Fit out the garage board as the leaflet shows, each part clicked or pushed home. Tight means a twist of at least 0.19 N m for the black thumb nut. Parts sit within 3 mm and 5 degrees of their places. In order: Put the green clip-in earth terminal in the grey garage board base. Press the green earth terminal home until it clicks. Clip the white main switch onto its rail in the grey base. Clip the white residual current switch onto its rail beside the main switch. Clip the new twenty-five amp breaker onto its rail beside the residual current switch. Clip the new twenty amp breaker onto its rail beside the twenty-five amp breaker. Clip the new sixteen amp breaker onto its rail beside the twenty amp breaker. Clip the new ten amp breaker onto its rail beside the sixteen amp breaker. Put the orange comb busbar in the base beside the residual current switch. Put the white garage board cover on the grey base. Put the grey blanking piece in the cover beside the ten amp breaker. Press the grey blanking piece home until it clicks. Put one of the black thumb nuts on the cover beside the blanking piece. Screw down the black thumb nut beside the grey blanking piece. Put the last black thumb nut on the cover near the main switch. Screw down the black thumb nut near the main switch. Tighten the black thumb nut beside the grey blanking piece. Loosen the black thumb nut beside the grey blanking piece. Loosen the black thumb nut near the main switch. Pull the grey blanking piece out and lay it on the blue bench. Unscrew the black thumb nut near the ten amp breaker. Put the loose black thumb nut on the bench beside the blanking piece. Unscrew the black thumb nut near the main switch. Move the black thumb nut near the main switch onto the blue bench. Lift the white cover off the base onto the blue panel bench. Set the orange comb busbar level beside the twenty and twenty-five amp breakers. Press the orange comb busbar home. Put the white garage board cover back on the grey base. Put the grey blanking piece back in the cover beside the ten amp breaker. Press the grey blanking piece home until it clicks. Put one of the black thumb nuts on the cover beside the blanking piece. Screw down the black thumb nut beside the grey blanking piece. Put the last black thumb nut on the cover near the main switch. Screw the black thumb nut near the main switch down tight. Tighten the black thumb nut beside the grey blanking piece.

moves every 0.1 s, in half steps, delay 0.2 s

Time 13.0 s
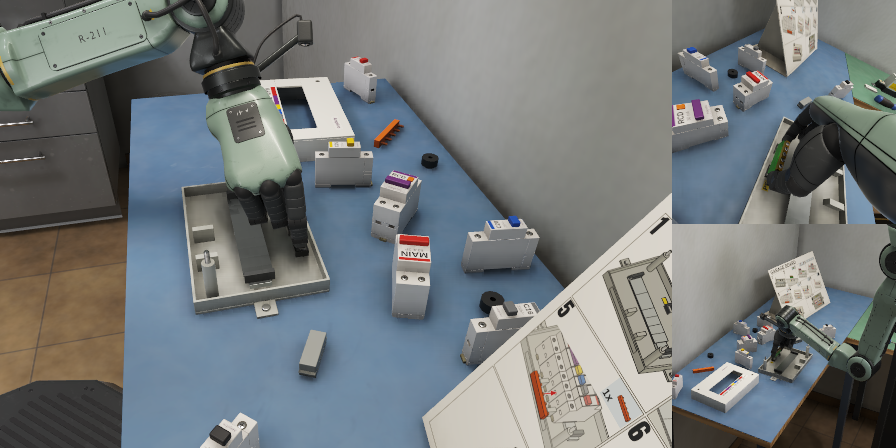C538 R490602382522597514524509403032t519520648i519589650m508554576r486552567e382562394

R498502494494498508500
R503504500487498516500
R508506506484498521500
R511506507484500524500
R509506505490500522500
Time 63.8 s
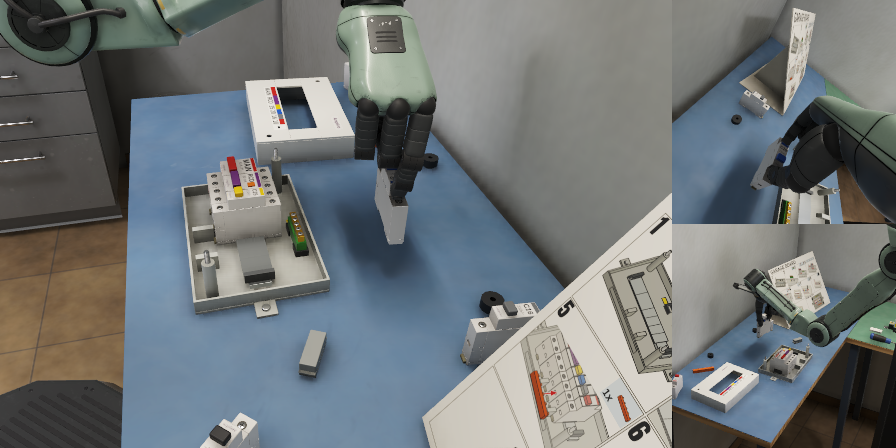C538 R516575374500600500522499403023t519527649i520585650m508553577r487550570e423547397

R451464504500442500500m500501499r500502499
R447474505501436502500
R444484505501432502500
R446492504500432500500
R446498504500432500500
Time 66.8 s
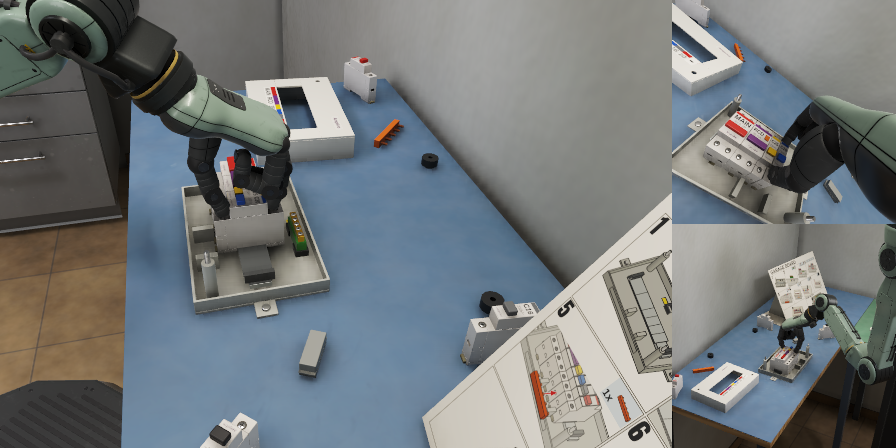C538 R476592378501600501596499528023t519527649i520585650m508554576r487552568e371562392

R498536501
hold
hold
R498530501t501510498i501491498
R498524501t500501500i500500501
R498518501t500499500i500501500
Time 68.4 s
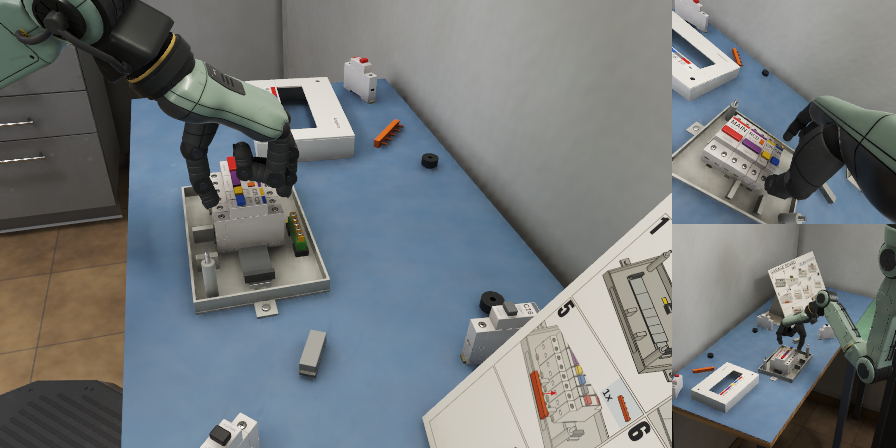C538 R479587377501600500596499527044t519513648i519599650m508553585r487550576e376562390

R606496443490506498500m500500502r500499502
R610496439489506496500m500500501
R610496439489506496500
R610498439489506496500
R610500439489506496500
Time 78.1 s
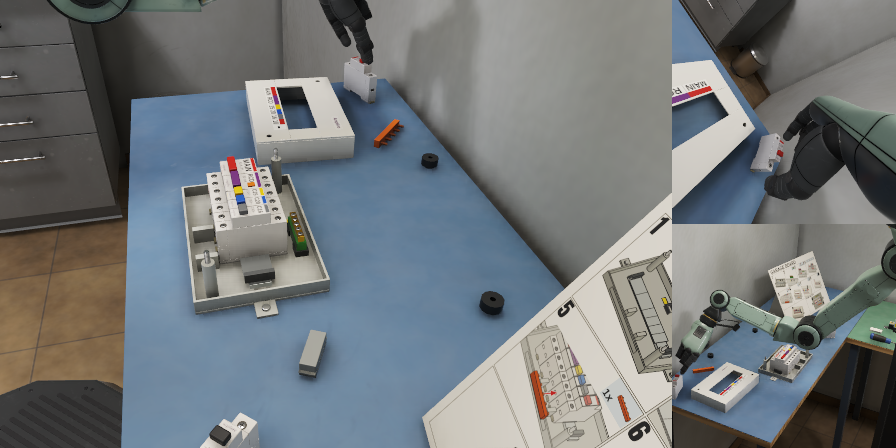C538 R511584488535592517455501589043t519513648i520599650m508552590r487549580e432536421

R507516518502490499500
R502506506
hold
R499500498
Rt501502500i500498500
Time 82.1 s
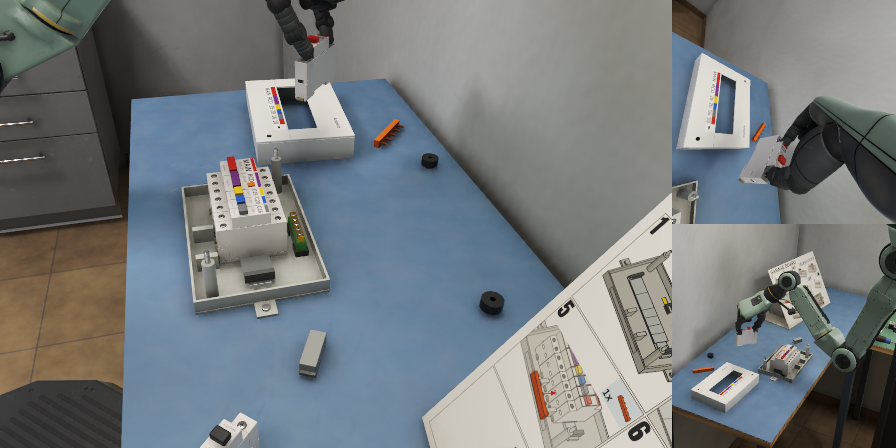C538 R493560419535591480553499585024t520526648i520584650m508554576r487551568e394559395

R468502375498556501500
R470502374496556501500
R470502374496556501500
R473516384498550501500
R480550407498540501500
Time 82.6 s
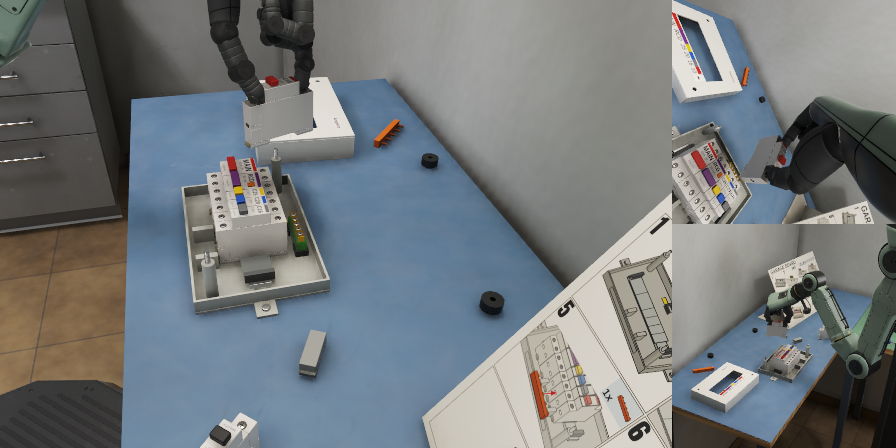C538 R484560385520592465588499548024t520526648i520584650m508554576r487551568e382562392

R486580436496528501500
R493594467496516501500
R497590487497506500500
R499572496
R499550498
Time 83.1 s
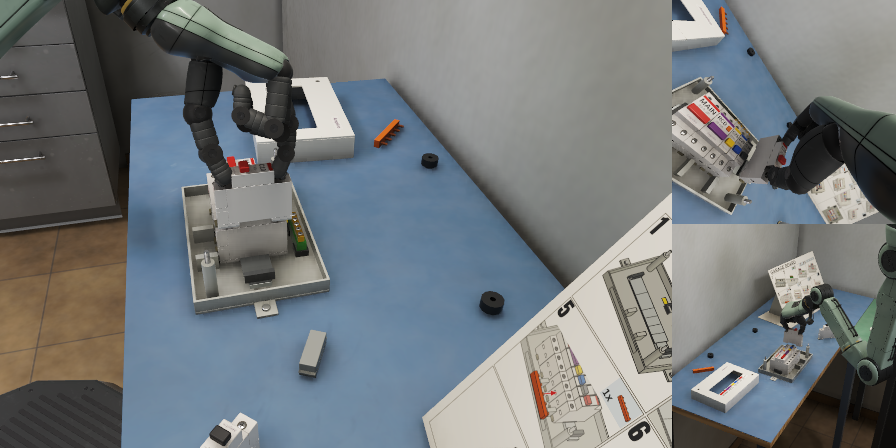C538 R480580369511592461596500527024t520526648i520584650m508554576r487551568e370562393

R500524500
R500506500
hold
hold
R502510506500502503500
R505522512502502506500
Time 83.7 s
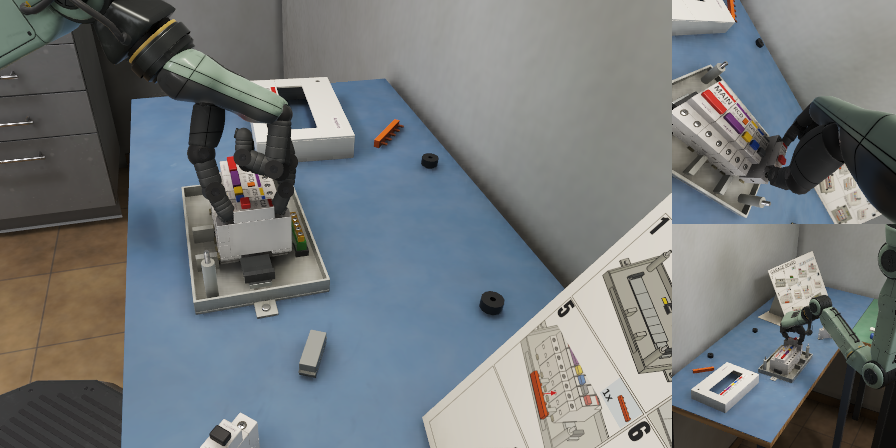C538 R480586369511591461596500527024t520526648i520584650m508554576r487551568e366562393

R505524509501500504500
R500518503
R496510501
R493506498502500499500
R493504498502500496500
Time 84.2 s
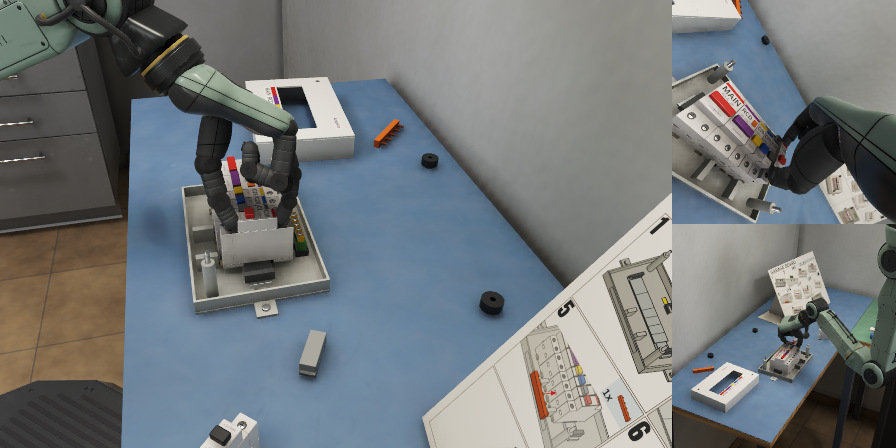C538 R480591371508592461596502526024t519526648i520584650m508554576r487551568e366562393

R493506498
R494512500500500497500t503519496
R497518500500500497500
R497528500
R498536501
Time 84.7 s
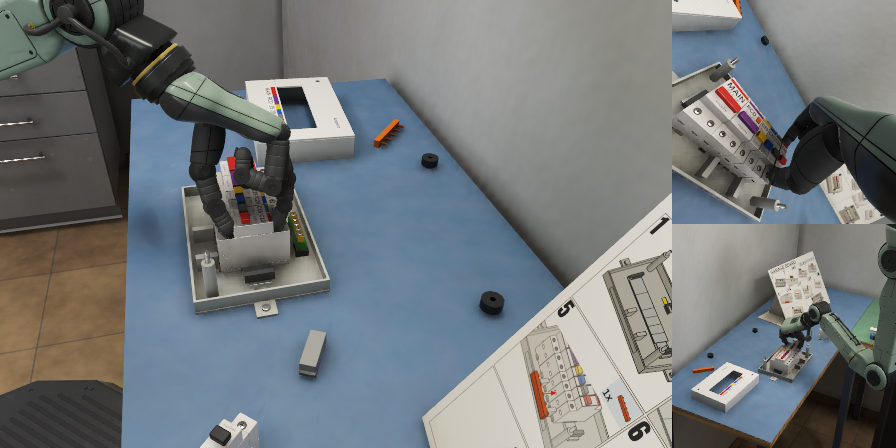C538 R479592370512592462596499526024t518526648i520584650m508554576r487551568e363562394

R498536501t503519496i503481495
hold
hold
hold
R497530497t502510498i501491498
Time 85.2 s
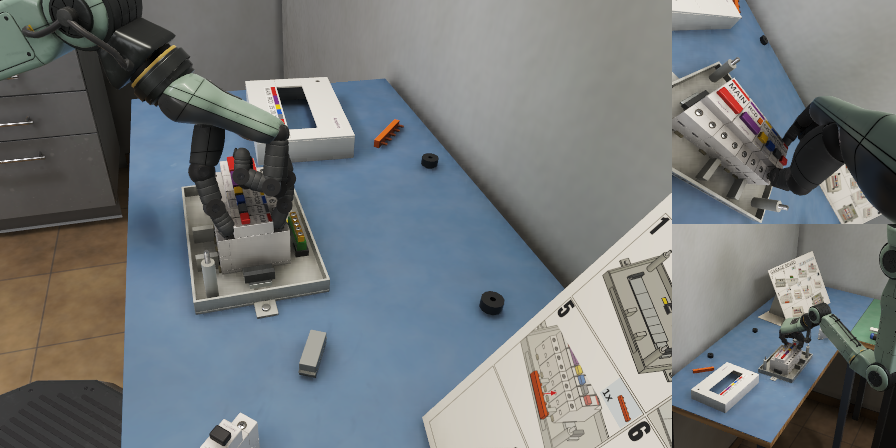C538 R479593371512591461597498525024t517525648i520583650m508554576r487551568e363562394

R497524497t500501500i500500501
R499516498t500499500i500501500
R500510497t500499500
R500504497t500499500i500501500
R500498497t500498500i500502500
R500494497t500495500i500506500m500500501r500500501
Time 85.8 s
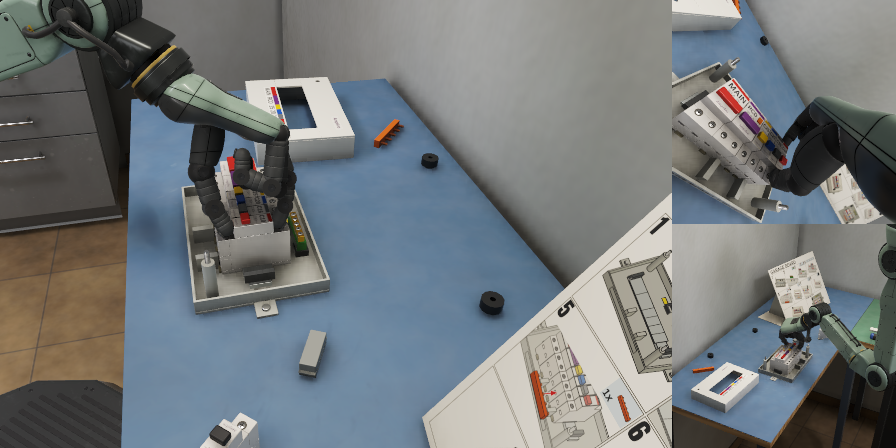C538 R479593371512592462597498526026t517524648i520585649m508554576r487551568e363562394

R500490500t501492500i500511500m500499506r500498505
R498480501t502490500i500512500m500500507r500499506
R502470506500498500500t502489500i500511500m500500507r500499506
R517470530500492500500t501489501i500510500m500499506r500499506
R532476560497484500500t501489500i500510500m500499505r500498505
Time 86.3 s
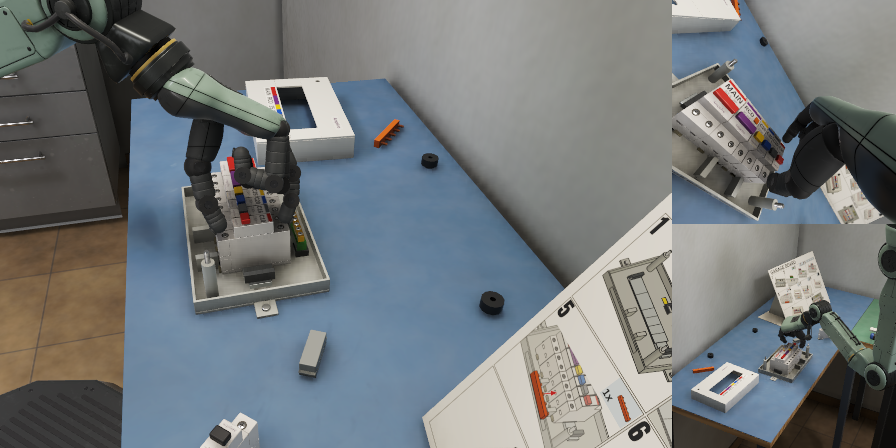C538 R479589370511592462596499527042t518514648i520598650m508554582r487550573e365562394

R544484583497476500500t500490500i500510500m500499504r500499504
R551490598497472500500t500490500i500511500
R553494604496470498500t500489500i500511500
R556496607497470497500t500494500i500507500
R556498607499470498500
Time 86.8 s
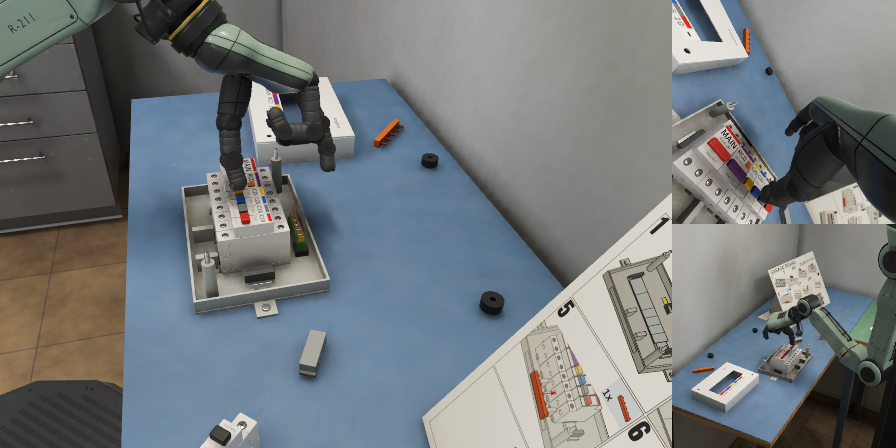C538 R490584391519591462589500545068t519497648i519615650m508552589r487548579e376562393

R556500607497470497500
R555502606499468496500
R555504606499468496500
R556508604499470496500
R556514604499470496500
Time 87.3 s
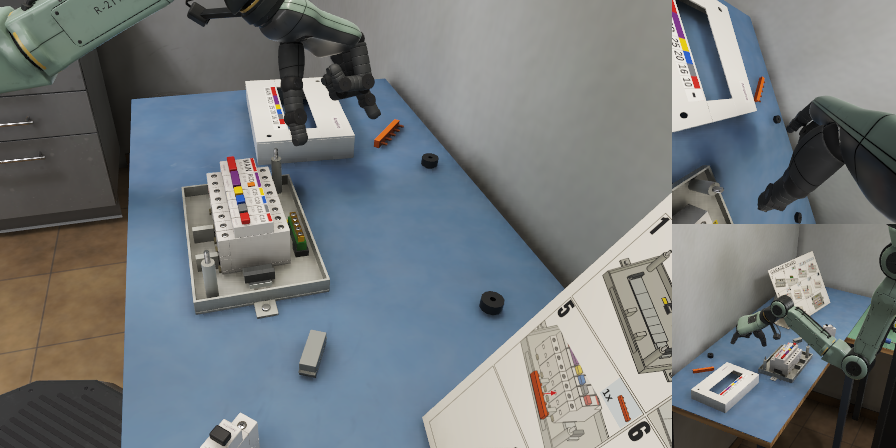C538 R505584420531589466573500568074t519493648i519620650m508552589r487548580e391560398

R555524603500470497500
R551534595500472497500
R541546577500476497500
R530552558500482497500
R518550534502488496500
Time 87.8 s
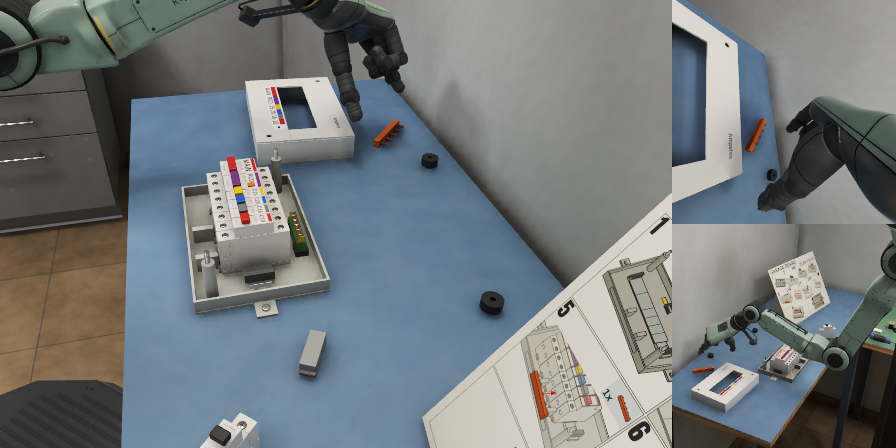C538 R520590448541587474553501585074t519493648i519620650m508553589r487548580e406554407

R509542516
R503526503502498499500
hold
hold
hold
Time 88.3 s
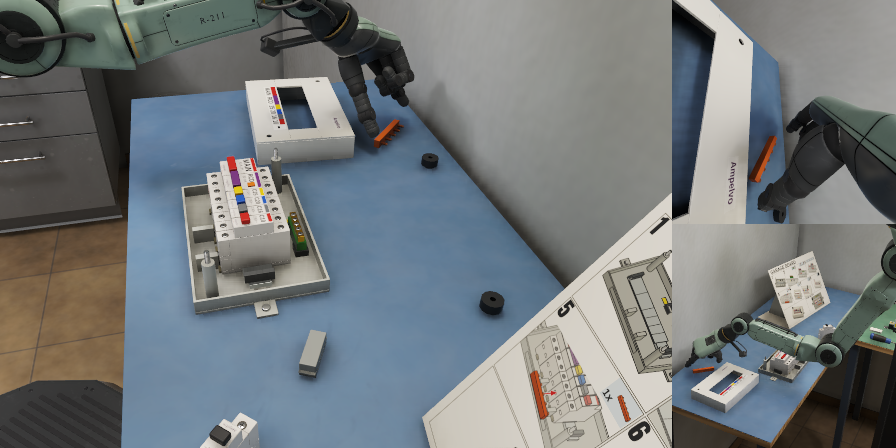C538 R524600455544587477546500589074t519493648i519620650m508553589r487548580e409553408

R500516500t500503500i500498500
R500528500t500506500i500495500
R500530500t500506500i500495500
R501524502t500506500i500495500
R500516500t500506500i500495500
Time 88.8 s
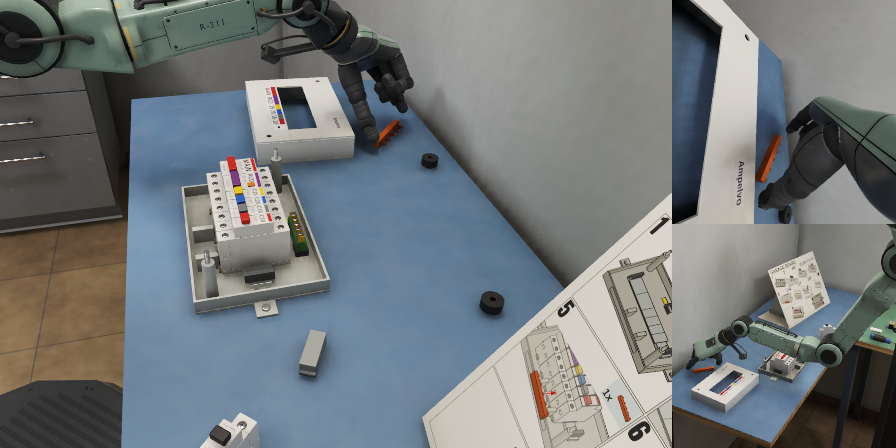C538 R524604455544587477546500589068t519497649i519616650m508553589r487548580e408553408

R500506500t500506500i500495500
R500502500t500506500i500495500
Rt500506500i500495500
Rt500506500i500495500
Rr500500499
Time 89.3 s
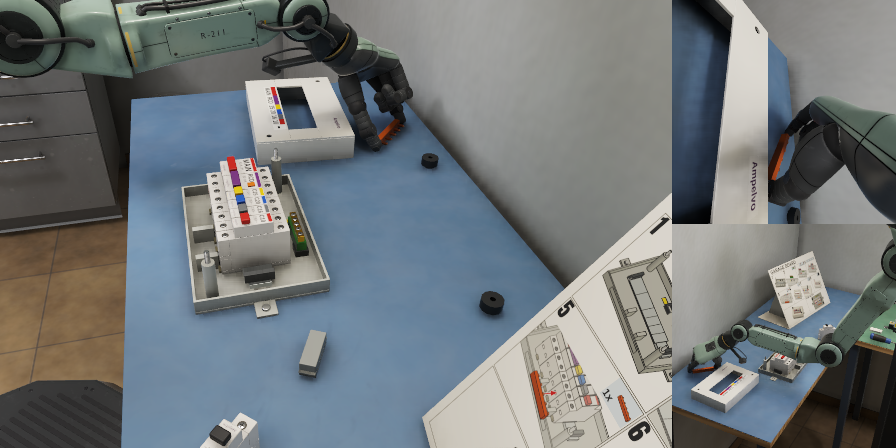C538 R524607455544587477546500589056t519505648i520608650m508553589r487548580e409553408

Rt501511501i501489501m500500497r500500497
Rt501516500i501484500m500500496r500500496
hold
Rt501517499i501484500m500500496r500500497
R500496500m500500496r500500497
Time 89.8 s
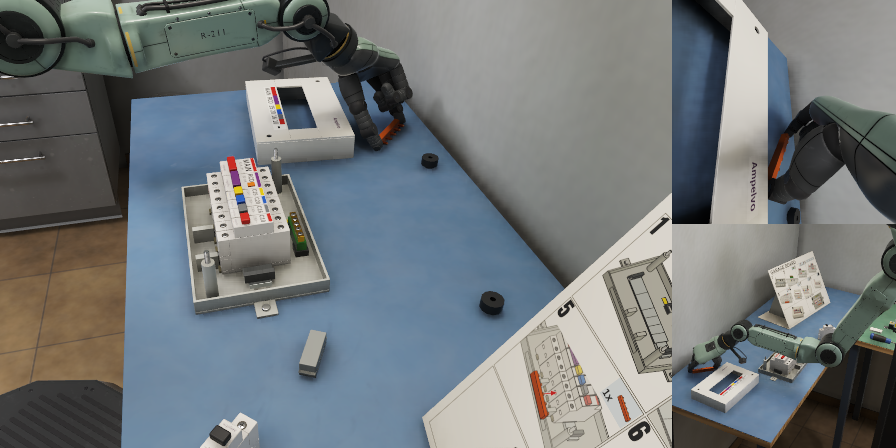C538 R524607455544587477546500589054t519507649i520607650m508553586r487549576e409553408

R499488498m500500496r500500497
R491466489500496500500m500500496r500501497
R481448477500492500500m500500496r500501497
R463444453500488500500
R447448430500484500500m500501497r500501497
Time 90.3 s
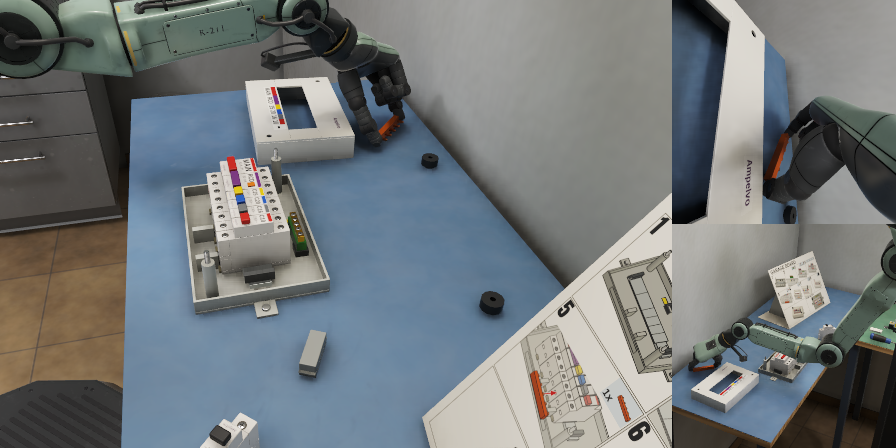C538 R523602454545587478544500590053t519507648i520607650m508553580r487549572e407554407

R440450422500480500500
R443452425498480501500
R452464436498484501500r500502499
R463478450498488501500
R480490473
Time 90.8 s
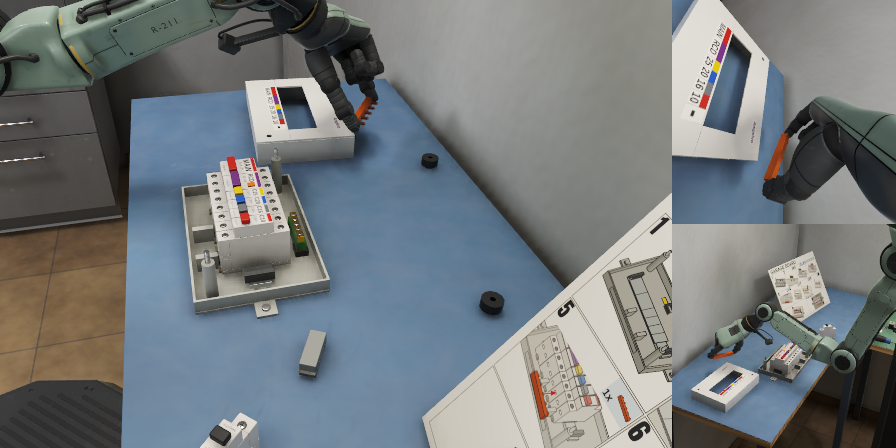C538 R509588436549586486529499596054t519507648i520607650m508554576r487550568e394559397

R494498490500498503500
hold
hold
R500498500
R498488501e498488501
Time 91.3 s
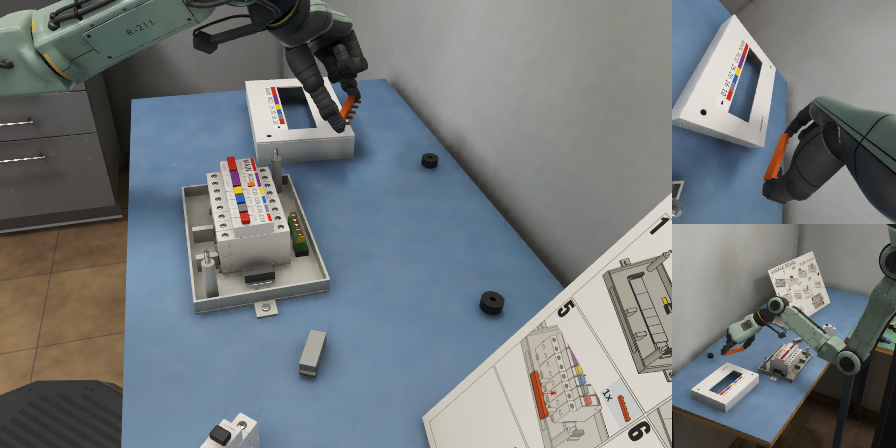C538 R505586431549587488525500597054t519507648i520607650m508554576r487552567e393560396

R498472501e497472500
R500460500e500460500
R500454500e500458500
R500456500e500458500
R500468500e497460500
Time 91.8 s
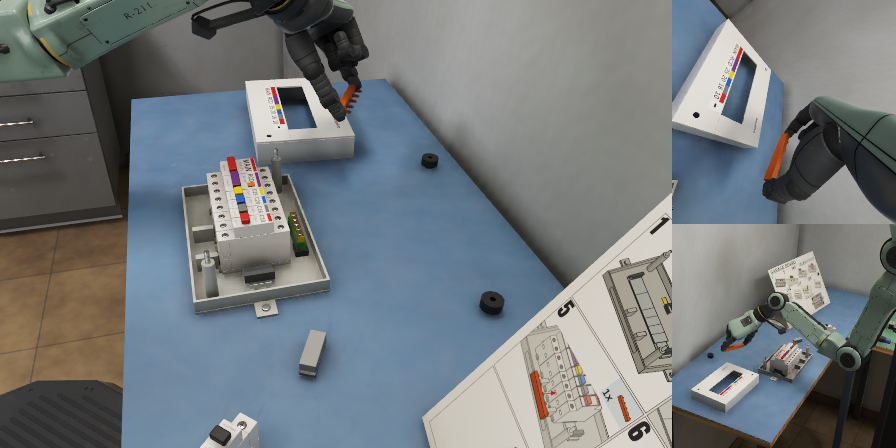C538 R505579431548587488525500597054t519507648i520607650m508554576r487552568e393552396

R500484500e497478500
hold
hold
R500498500
hold
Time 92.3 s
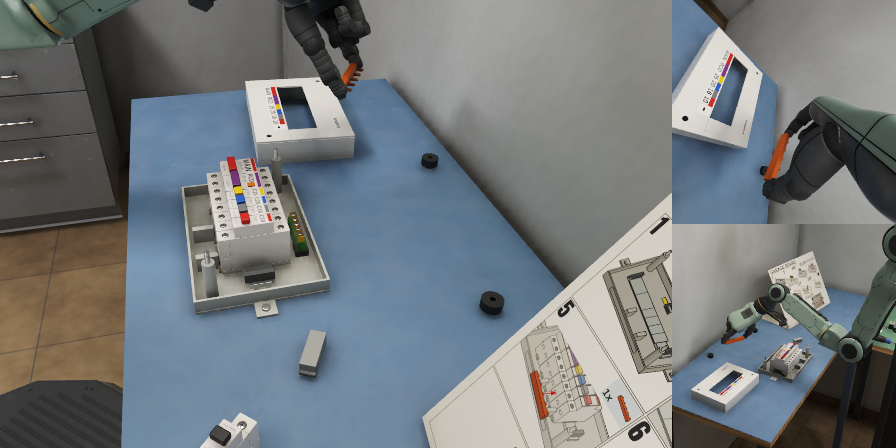C538 R505574431548587488525500597054t519507648i520607650m508554576r487552567e393547396

R499498498
R486498483500496500500
R469498460500490500500
R450498435500484500500
R435500416500478500500
R429502406500476500500
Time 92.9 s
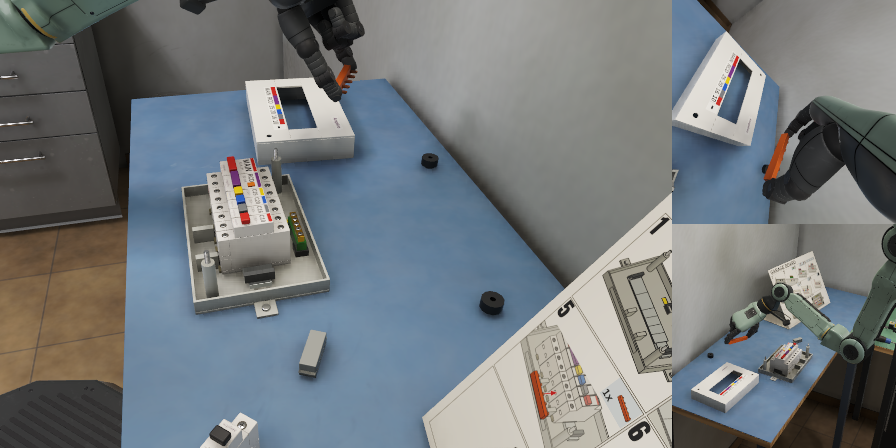C538 R501573425549587490520500598054t519507648i520607650m508554576r487552568e388548394

R426502403498476501500
R426504403498474501500
R426506403498474501500
R426512403497476503500
R426522403497476503500
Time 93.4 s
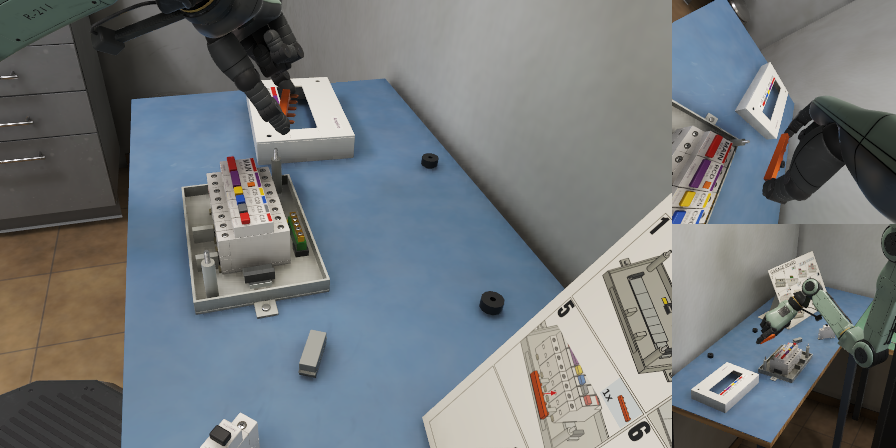C538 R481574400551586503496499600054t519507648i520607650m508554576r487552568e379549390

R433544410498476504500
R443566423498480504500
R461578447497486503500
R476580471497492503500
R490570488
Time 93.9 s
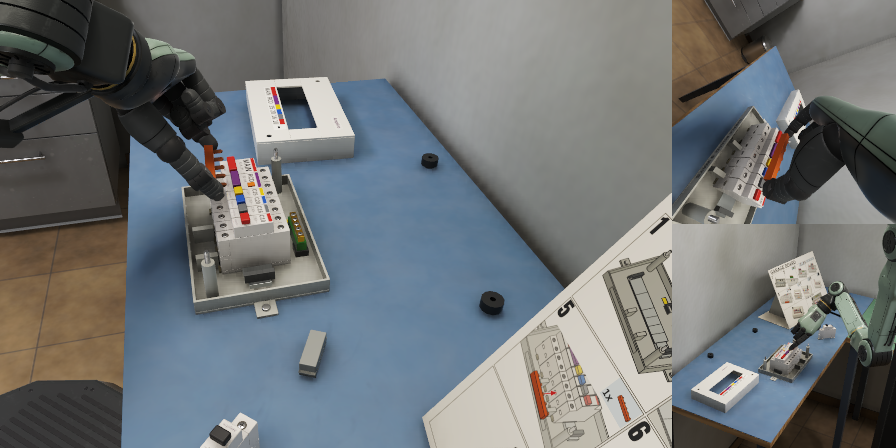C538 R463585377549586513475499597054t519507648i520607650m508554576r487552568e377549387

R495552497
R499530498
hold
R500500500
hold
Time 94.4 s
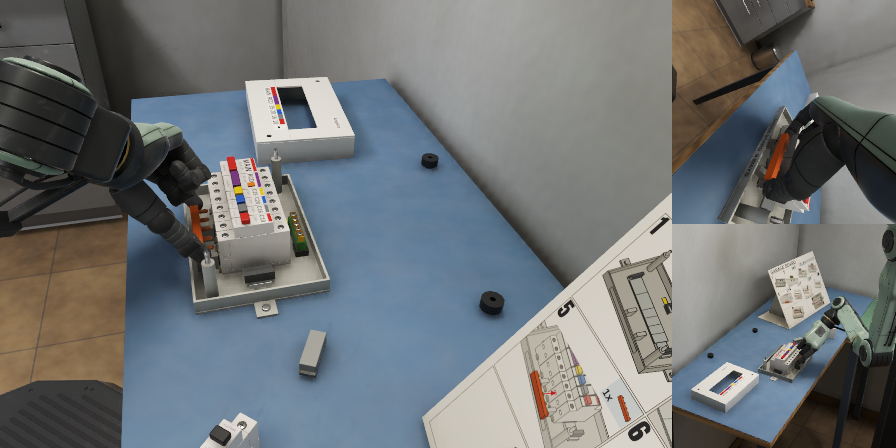C538 R461599374548587514473500596054t519507648i520607650m508554576r487552568e376549388

hold
R501504502
R503508503500498500500
R504508502
R504506502
R505504503
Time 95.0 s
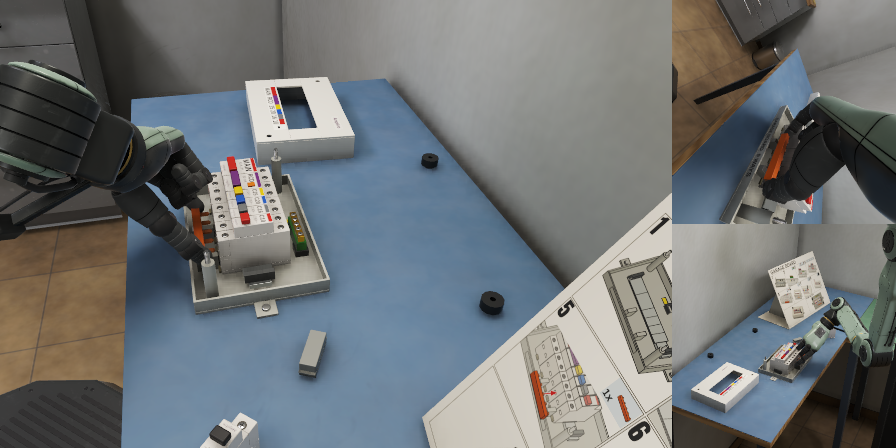C538 R462600375548587514472500596054t519507648i520607650m508554576r487552568e377549388

R508502504
hold
R503500500
hold
hold
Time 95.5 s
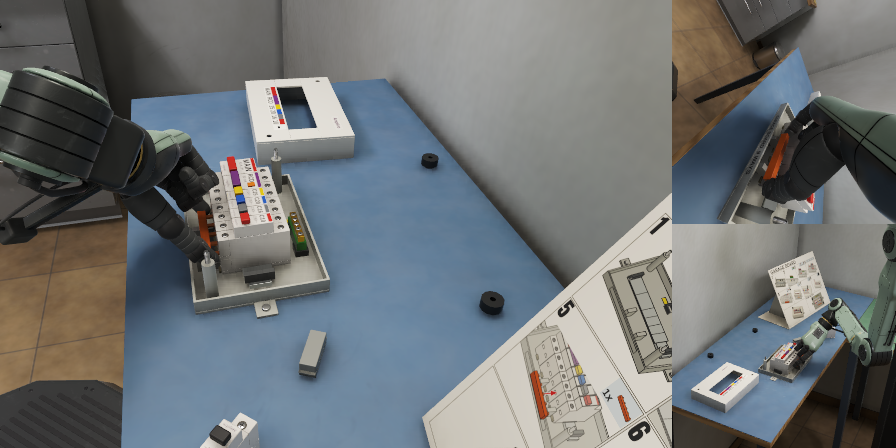C538 R463601375548587514472500596054t520507648i520606650m508554576r487552568e378549387

Rt500514500i501486500
R497498500t500506500i501494500
Rt500499500i500501500
hold
Ri500501500
R497500500t500499500
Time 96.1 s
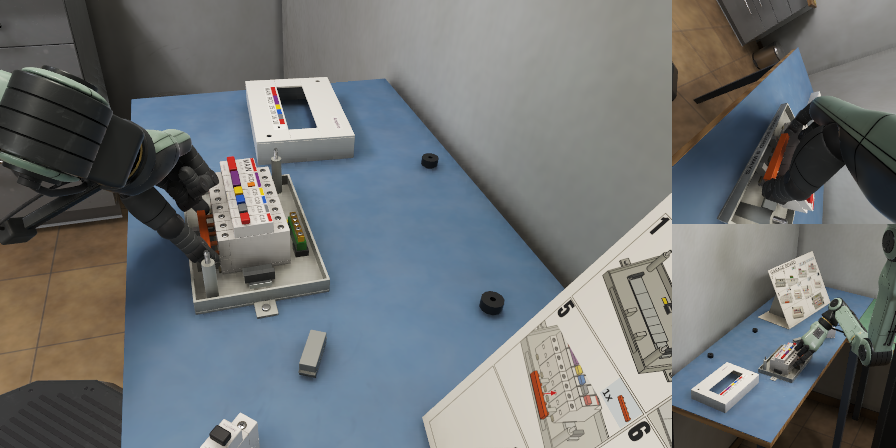C538 R463601375548587514472500596056t520505648i520608650m508554576r487552568e377549387

R483500499t500498500i500502500
R470500502t500493500i500506500m500499503r500499502
R470500523m500499507r500497507
R476498543i500503500m500498509r500497508
R484500550t500499500m500500507r500498508
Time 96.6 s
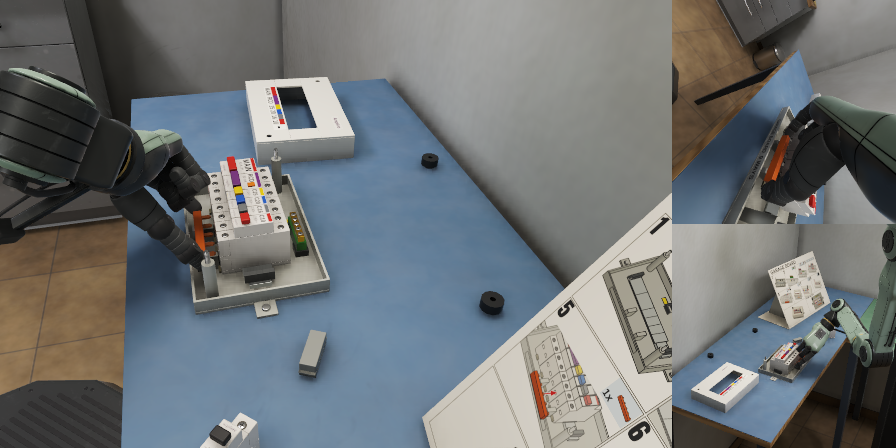C538 R459601376548587514472500596063t520500649i520613650m508553578r487551569e373550390

R492502543i500499500m500500506r500499505
R502502527r500500503
R509500514r500500502
R512500505m500500501
R513500503
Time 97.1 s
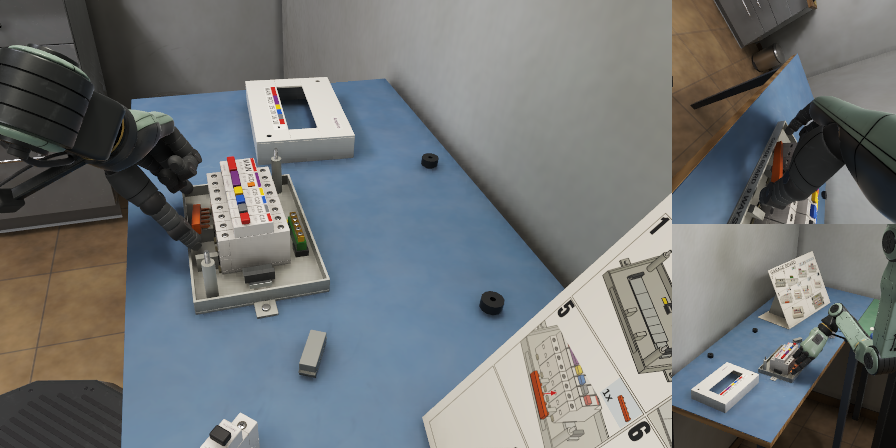C538 R456601386548587513472501596065t520498648i520613650m508552588r487549579e368550394

hold
hold
hold
R492496499
R485488497
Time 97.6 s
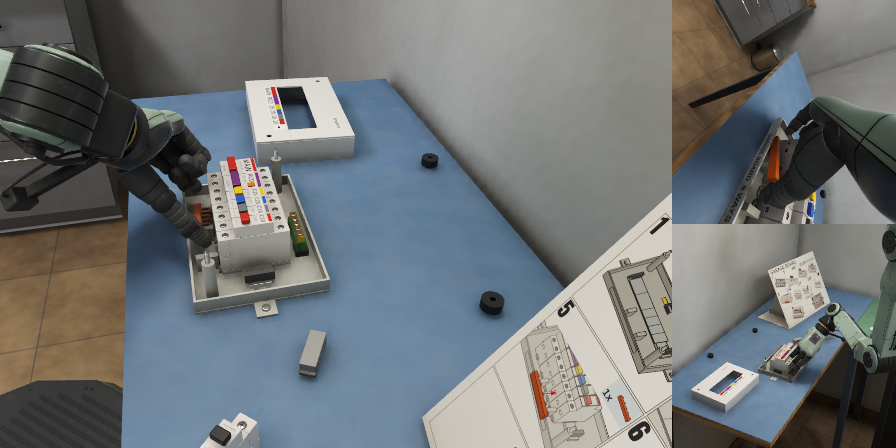C538 R458601387548587514472500596065t519498648i520613650m508552589r487548580e369550393

R483472496
R486460496
R492466496
R499480498
hold
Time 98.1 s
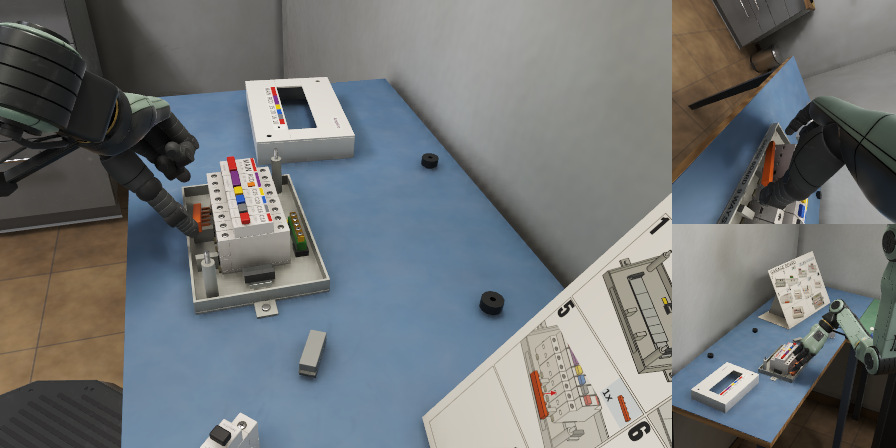C538 R455594386548587514472500596065t519498648i520613650m508552589r487548580e367550394

hold
R500500500
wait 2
Rt500499500i501502500m499500505r500500501
Rt500496500i503506500m498504524r500498516
Rt500492500i506510500m497530550r498510544
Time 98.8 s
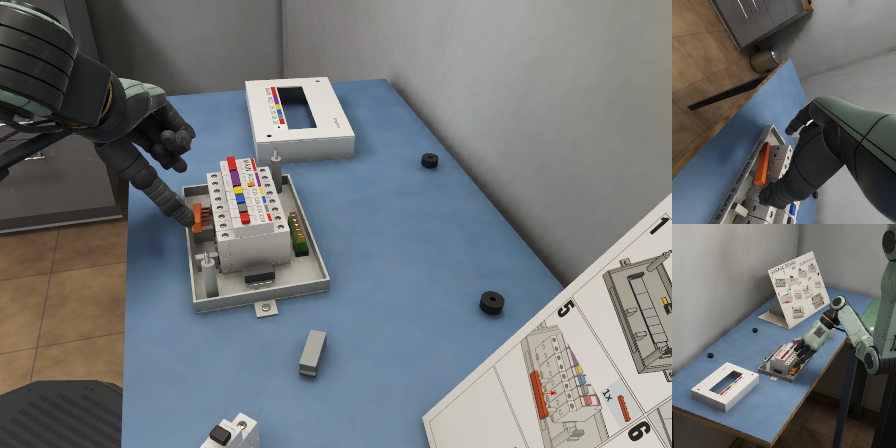C538 R455593386548587514472500596065t519498648i520613650m508552589r487548580e367550394

Rt500491499i506509499m498557551r496554562
Rt500494499m499566532r496574546
Rm500538509r499562517
Rm500521501r501528500
Rr501511498
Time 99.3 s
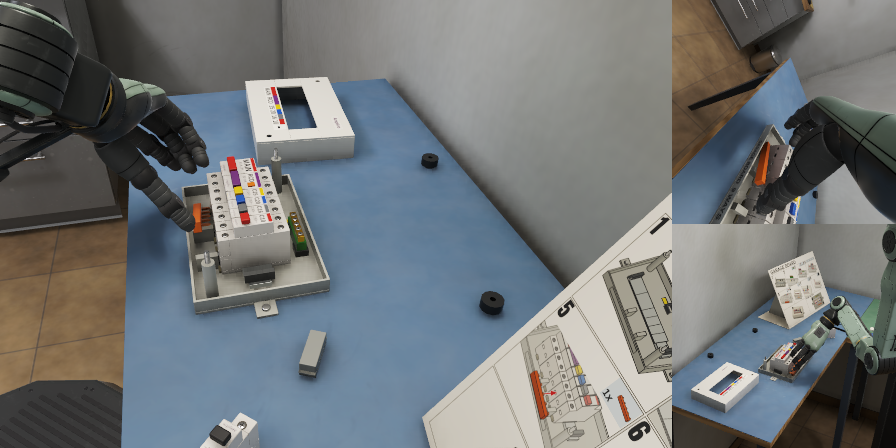C538 R455593386548587514472500596113t519488648i527625649m505614650r483608648e367550394

Rm500505500
R503498503501502502500t500501500i500495501m500498499r500499499
R514482520500514506500t500505501i500492501m500494499r500494500
R529468538496528511500t500508501i500490501m500492500r500491500
R538468552496538517500t500510501i500490500m500490500r500490500
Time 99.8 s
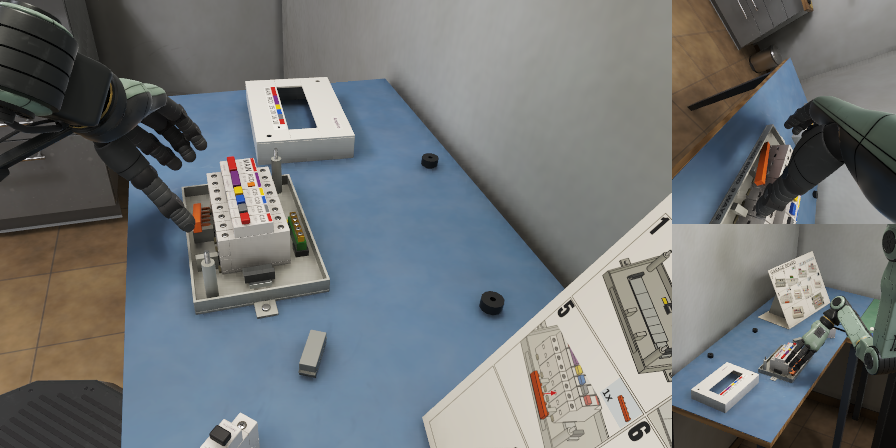C538 R455592386547587513474499597115t519488648i527622650m505623650r484624645e367550394

R544472559497544518500t500510500i500490500m500489500r500490500
R550476563500546518500t500510500i500496500m500495500r500495500
R550484563504548517500t500504500i500497500m500495500r500495500
R551490561504548517500i501500500m500499500
R553492563504548517500t500504500i500497500m500498500
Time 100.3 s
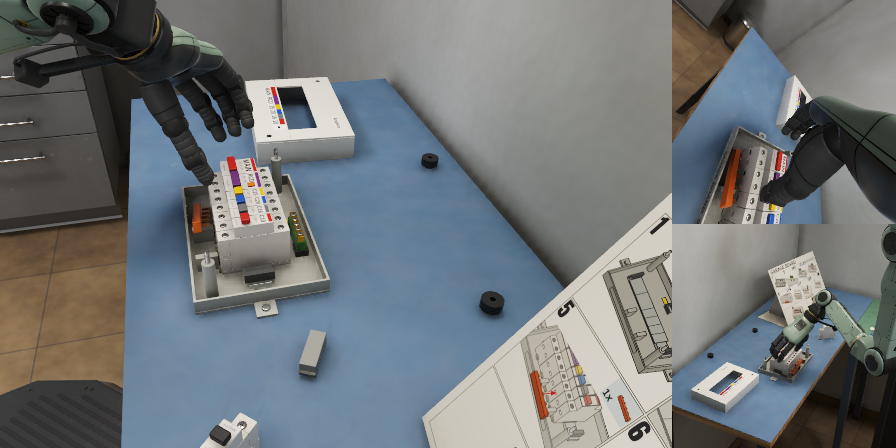C538 R466585401533594494513502599087t520503649i527608650m505611650r484611645e368550393

R554494564507550518500t500502500i500499500m500498500
R555496566510552518500t500504500i500498500
R558498566513554518500t500499500i500501500
R559500568515556518500
R559504568517556517500t500499500i500501500
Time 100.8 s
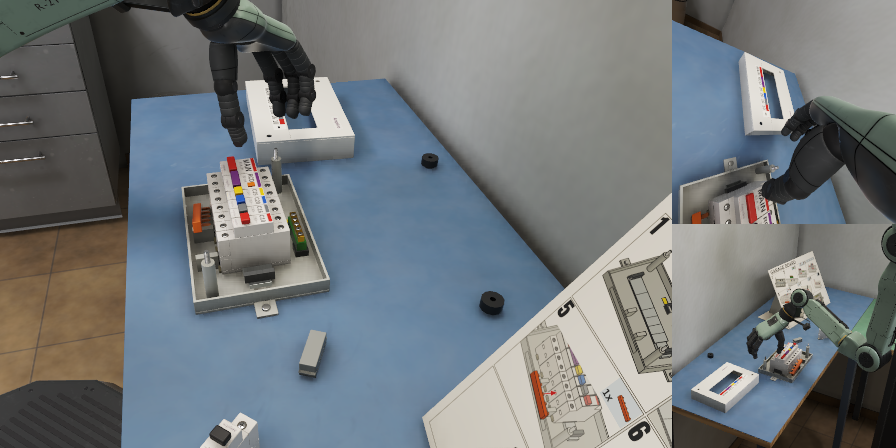C538 R480584418510599488557504582081t520507649i527606650m505607650r484608645e381549394

R559510568519556513500
R559514568520558512500
R556520563522554510500
R549526555519548507500
R534534537514534504500
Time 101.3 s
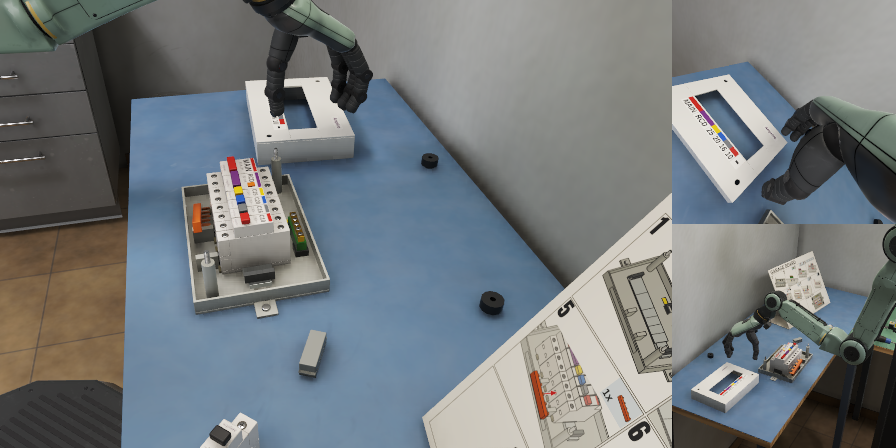C538 R495586437491600505591506542082t520506649i527607650m505607650r484608645e394546399

R518534521508520501500
R506522510
R501506502
hold
hold
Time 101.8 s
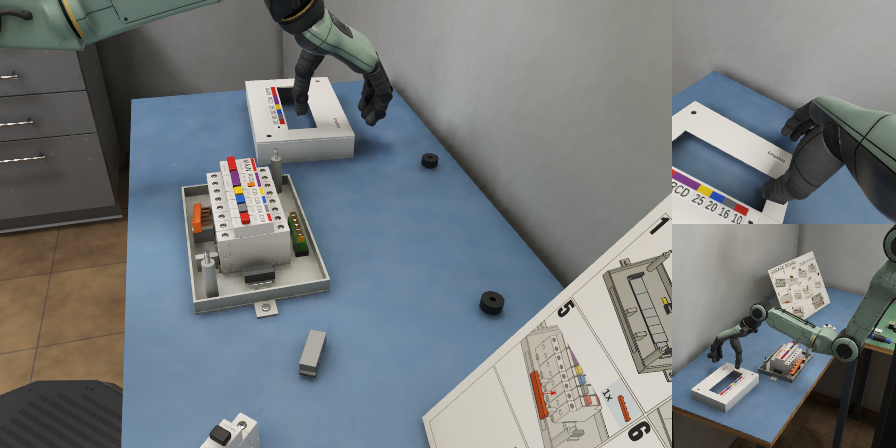C538 R502593445490598516597506522082t520506649i527607650m505607650r484608645e397545401

R502516499t500501500i500499500m500498500r500498500
R502532499t500505500i500495500m500494500r500494500
R500534497t500508500i500492500m500491500r500491500
R500528497500502500500t500510500i500490500m500490500r500490500
R500518500t500510500i500489500m500490500r500489500
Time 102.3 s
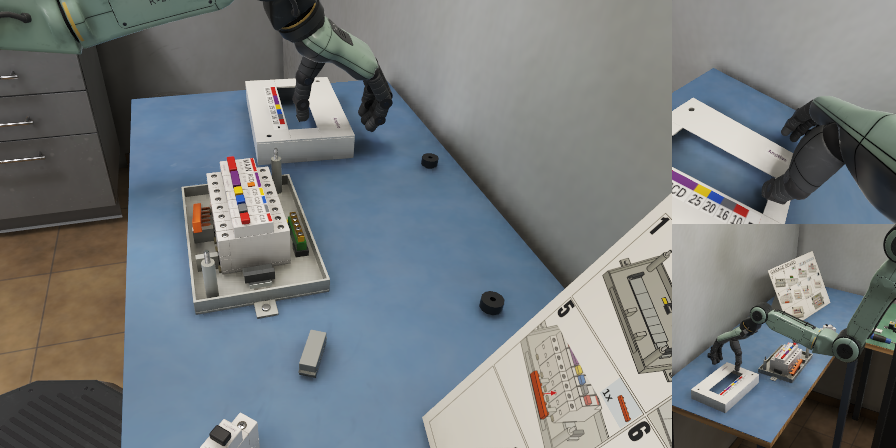C538 R502598445490598516597506522076t520508649i527604650m505603650r484604645e397546401

R500508500t499510500i500489500m500489500r500489500
Rt499509500i500489500m500489500r500489500
Rt500509500i500489500m500489500r500490500
Rt500508498i500496499m500499499r500499500
Rt502530493i500488497m500496498r500497499
